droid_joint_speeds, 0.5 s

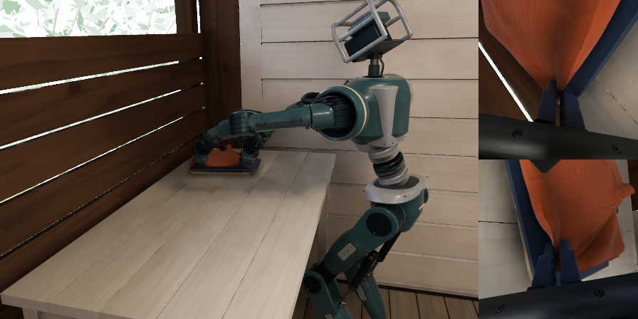R joints 84 -23 -113 52 -127 84 43, 556 109 857, 65 -33 -68, 41 -61 68, 7. L joints 84 35 -107 62 -97 23 -100, 718 226 856, 69 -26 -68, -42 62 -66, 7. Torso joints 358. Base. Camera -569 1464 1395, 62 -73 -29, -77 -64 -3

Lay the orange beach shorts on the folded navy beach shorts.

[0.02, 0.05, 0.04, 0.10, 0.01, -0.03, 0.05, 0.94, 0.04, 0.02, -0.02, 0.03, -0.01, 0.07, 0.00, 0.97, 0.000, 0.000, 0.000, 0.000]
